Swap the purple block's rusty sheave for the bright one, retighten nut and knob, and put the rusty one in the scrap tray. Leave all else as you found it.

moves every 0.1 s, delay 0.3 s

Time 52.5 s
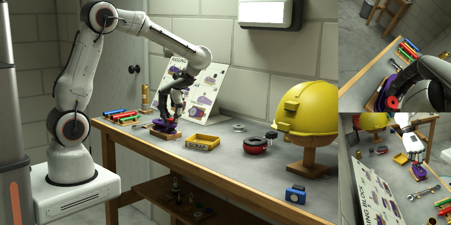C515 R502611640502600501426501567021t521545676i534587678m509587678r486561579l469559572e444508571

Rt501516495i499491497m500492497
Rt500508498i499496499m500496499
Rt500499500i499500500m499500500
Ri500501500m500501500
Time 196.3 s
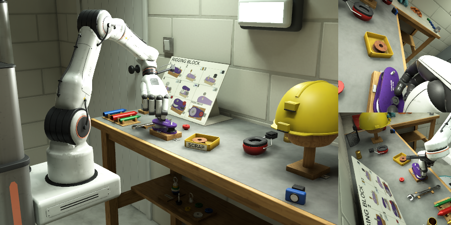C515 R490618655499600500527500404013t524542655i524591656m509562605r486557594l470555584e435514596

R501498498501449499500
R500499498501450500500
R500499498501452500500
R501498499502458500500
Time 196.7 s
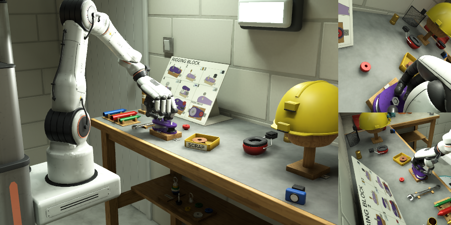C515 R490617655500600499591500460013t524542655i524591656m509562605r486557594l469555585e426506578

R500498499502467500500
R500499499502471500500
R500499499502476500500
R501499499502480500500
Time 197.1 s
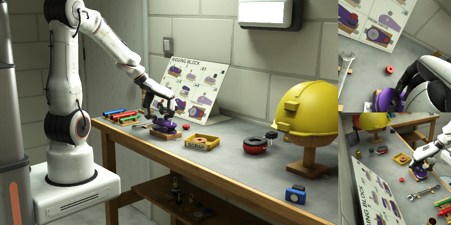C515 R490617655500600498598501522013t524542655i524591656m509562605r486557594l469555585e420503561

R501498499502483500500
R501499499501484500500
R501499499501486500500
R501499500501486501500
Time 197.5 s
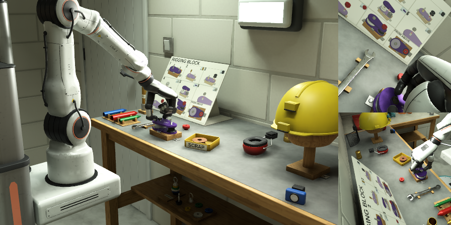C515 R490617655500600499578500562013t524542655i524591656m509562605r486557594l469555585e417503556

R501499499501486501500
R500500499501487501500
R500500500501486501500
R500499500500485501500
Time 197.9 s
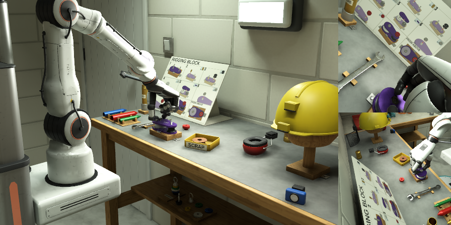C515 R491617655501600499564500577013t524542655i524591656m509562605r486557594l469555585e417503556

R500499500500483500500
R500499500501481500500
R501499500501478501500
R501499501501475501500
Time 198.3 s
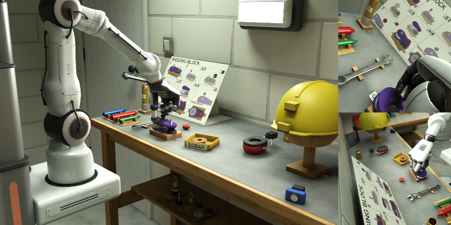C515 R491617655501600499544501590013t524542655i524591656m509562605r486557594l469555585e419503557

R500500500500472501500
R500500500500466501500
R500500500500461502500
R500500500500455502500
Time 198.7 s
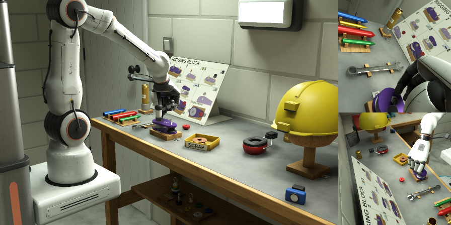C515 R491617655502600500512500599013t524542655i524591656m509562605r486557594l469555585e423503561

R500500500499451502500
R499500500499450502500
R499500499498449502500
R499501499498456501500
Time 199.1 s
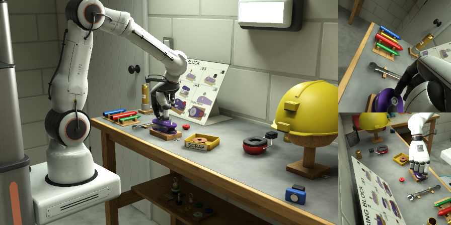C515 R491617656502600501455500589013t524542655i524591656m509562605r486557594l469555585e436506571

R499501499498468501500t500501500i500499500
R500500499498482501500t500505500i501493500
R500500499i501490500
Ri500495500
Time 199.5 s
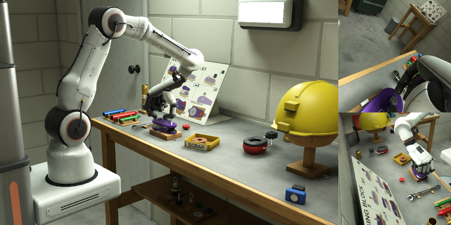C515 R490617656502600502407501538013t524542655i524591656m509562605r486557594l469555585e450514584

R500499498498500500500t500502500i500496500
Rt500502500i500501500
Rt500503500
Rt500499499i500498499
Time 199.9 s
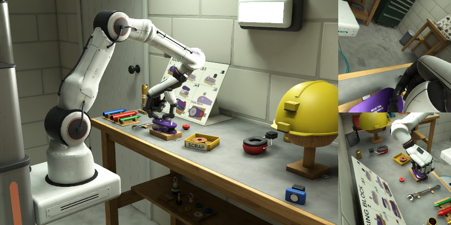C515 R490617656501600501403500522005t524547655i525584657m509562605r486557594l469555585e452516588

Rt501502498i501494498m500500498r500500498l501500498
Rt501506497i502491496m500499495r500500496l501501496
Rt501507497i502490496r500500496
Rm500500495r500500496l501501496
Rt501507498m500500495r500500496l501501497
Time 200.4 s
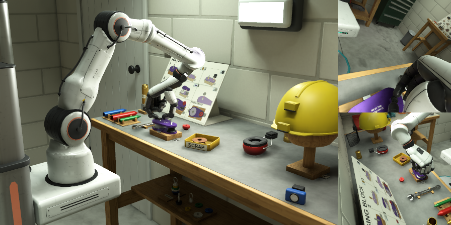C515 R490617656501600500402501522003t524549654i525584657m509562605r486557593l470555584e452516588

Rm500500496r500501496l501501497
R500500498m500500496r500501496l500501497
Rm500500496r500501496l500501497
R500500498500509500500m500500496r500501496l500501497
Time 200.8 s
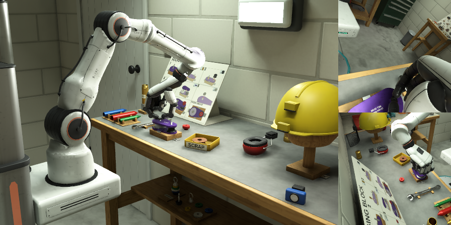C515 R490617656501600500402501522001t525550653i526583657m509561599r486557588l470557579e452516588

R500500498500520500500m500501497r500501496l500501497
R501500498501533500500
R501500498501545500500m500502498r499502498l500501498
R500500497501551499500
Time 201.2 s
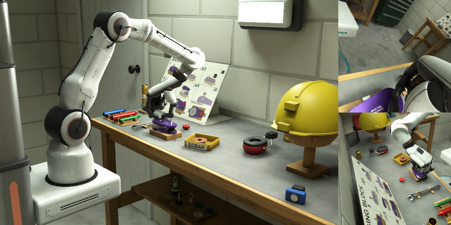C515 R490617656501600499404501527000t525550654i526583657m509561592r486558583l470558575e452516587

R500500497501553499500
R500500497502548499500
R499501497502545498500
R499501498501540498500
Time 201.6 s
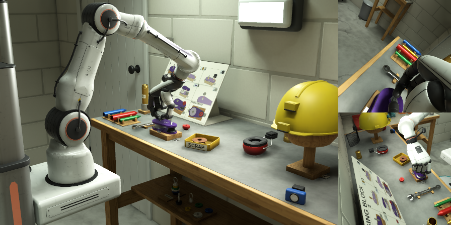C515 R491617656500600498437501578002t525550654i526583657m509563590r486560580l469560572e443509576

R499501498501532498500
R499501498501527498500
R499501498500524499500
R499501499500521499500
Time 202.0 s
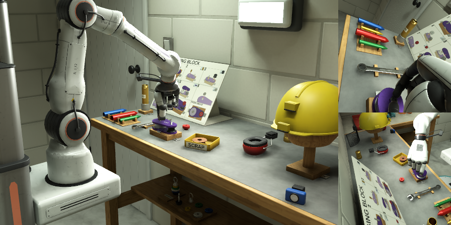C515 R491617655499600499499501600002t525550654i526583657m509564589r486560580l469560572e427504564

R499501499500518499500
R499501499500517499500
R499501499500516499500
R499501499500515499500
